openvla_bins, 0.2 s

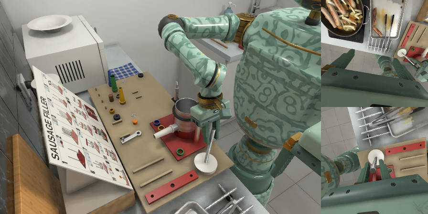R 159 95 660, 14 87 48, -87 34 -36, 27. L 229 142 314, 1 74 67, -48 -58 65, 110. Base. Camera 730, -1 -74 -67

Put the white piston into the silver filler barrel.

129 137 133 128 128 128 62 128 128 128 128 128 128 255 128 128 128
